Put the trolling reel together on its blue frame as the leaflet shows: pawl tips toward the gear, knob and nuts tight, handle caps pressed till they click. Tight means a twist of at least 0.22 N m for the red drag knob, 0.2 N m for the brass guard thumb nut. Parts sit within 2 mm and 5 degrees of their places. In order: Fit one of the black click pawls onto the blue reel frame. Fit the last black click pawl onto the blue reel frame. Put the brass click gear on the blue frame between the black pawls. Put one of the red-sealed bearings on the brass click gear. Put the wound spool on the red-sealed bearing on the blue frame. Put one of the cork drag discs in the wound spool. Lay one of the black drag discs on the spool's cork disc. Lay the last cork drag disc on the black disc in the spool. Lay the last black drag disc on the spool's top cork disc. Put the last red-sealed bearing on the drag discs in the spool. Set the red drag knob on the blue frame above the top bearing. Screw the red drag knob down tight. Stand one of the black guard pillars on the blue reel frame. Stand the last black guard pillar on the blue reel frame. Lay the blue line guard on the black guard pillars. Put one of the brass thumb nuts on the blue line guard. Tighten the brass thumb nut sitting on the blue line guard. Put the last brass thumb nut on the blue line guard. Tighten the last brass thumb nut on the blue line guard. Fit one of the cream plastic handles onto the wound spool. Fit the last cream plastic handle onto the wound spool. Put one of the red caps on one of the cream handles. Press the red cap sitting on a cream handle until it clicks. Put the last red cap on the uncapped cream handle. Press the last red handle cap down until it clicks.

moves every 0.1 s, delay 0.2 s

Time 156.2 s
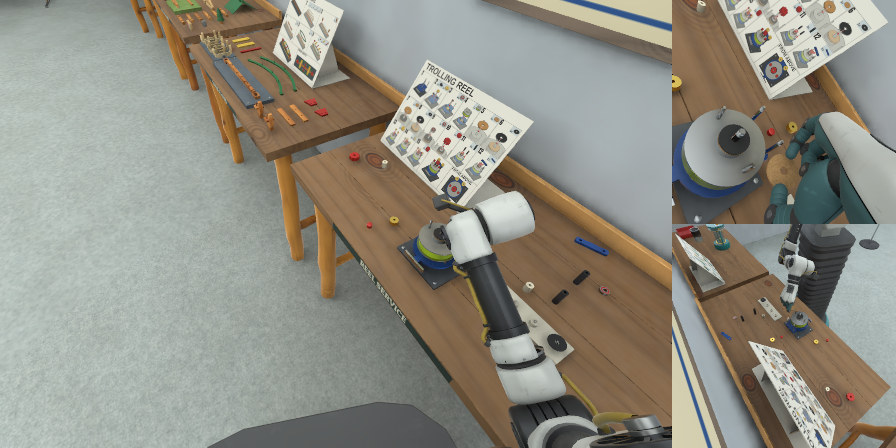C549 R573645362500600500543500590018t517524607i517569607m506545564r490542557l478541552e569627266

R486503510
R495509503
R499507499
hold
hold
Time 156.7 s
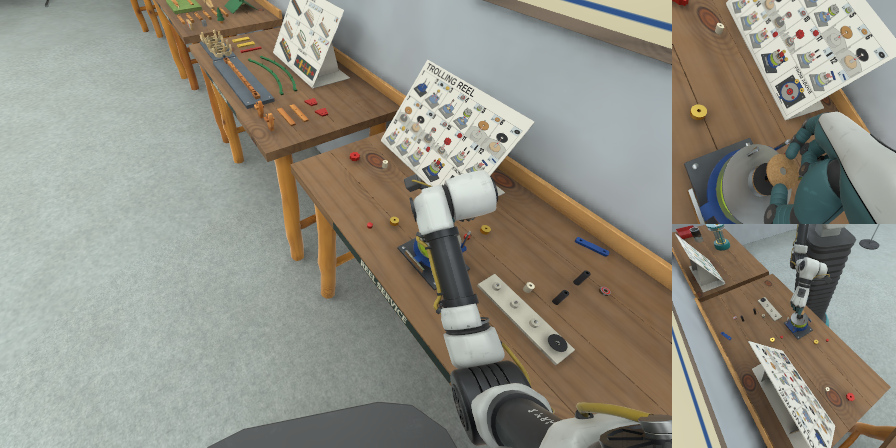C549 R563644371500600500542500591018t517524607i517569607m506545564r490542557l478541552e554628275

hold
R499499499
hold
R500499498
hold
hold
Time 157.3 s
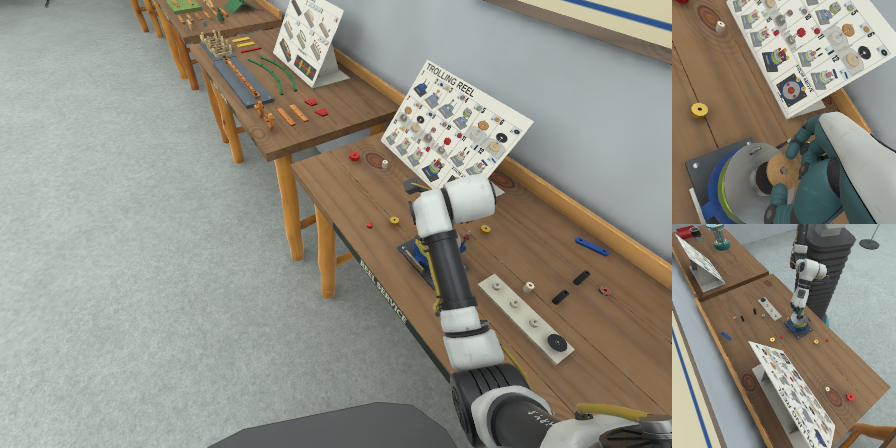C549 R563645371500600500542500591018t517524607i517569607m506545564r490542557l478541552e554628275

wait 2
R499499499
R499501499
R499502499
R499502499
R499501499
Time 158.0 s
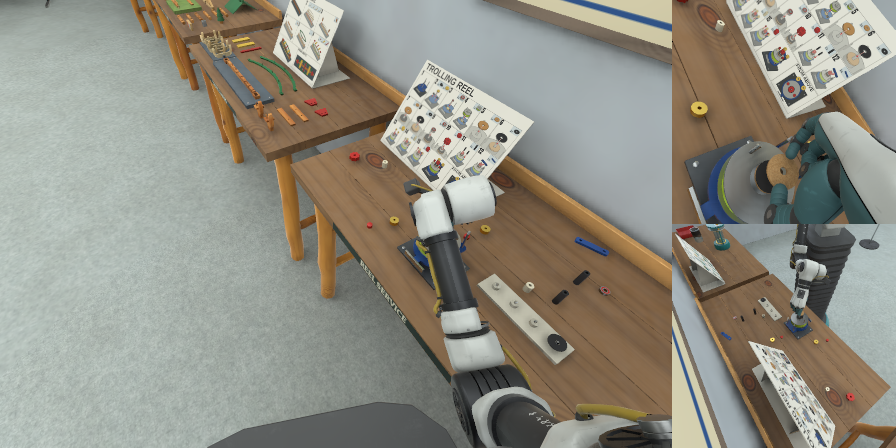C549 R563645370500600500542500591018t517524607i517569607m506545564r490542557l478541552e554628274

R499501499
R499501500
R499503499
R499504499
R499503499
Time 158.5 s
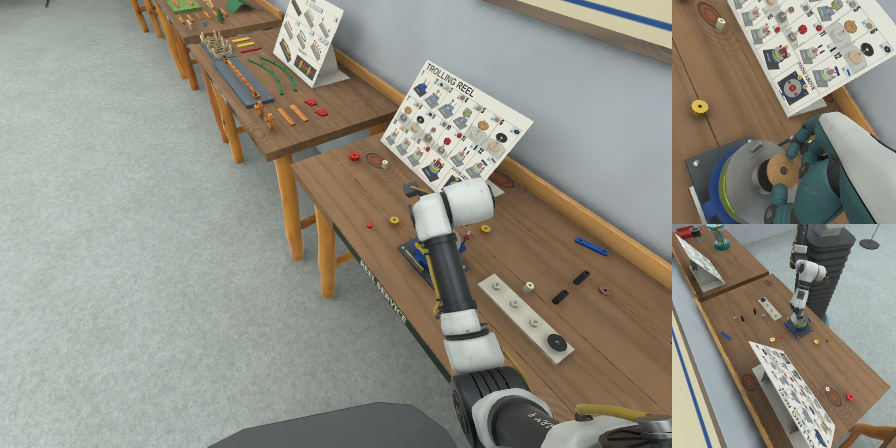C549 R563647370500600500542500591018t517524607i517569607m506545564r490542557l478541552e554628274

R499502499
R499501499i500496499
R499501499
R499503499
R499504499
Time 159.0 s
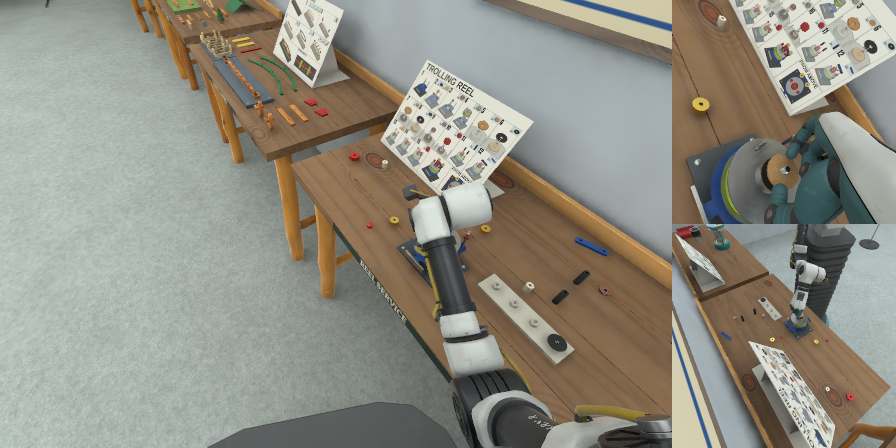C549 R563649370500600500542500591018t517524606i517569607m506545564r490542557l478541552e554629273

R499504499
R499504499
R499503499
hold
hold
